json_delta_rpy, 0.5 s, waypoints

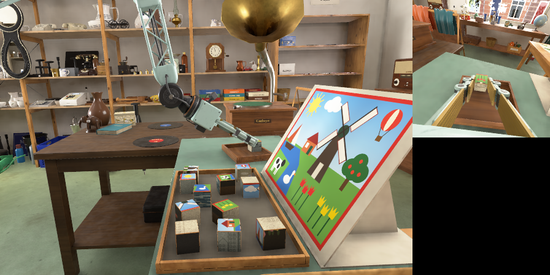R 944 360 55, 83 16 -54, 19 -98 0, 39. Camera 760 -625 307, 2 97 -24, 100 -3 -3

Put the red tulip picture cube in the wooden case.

{"arm": {"position": {"x": 0.0, "y": 0.1, "z": -1.0}, "grip": 0.31}}
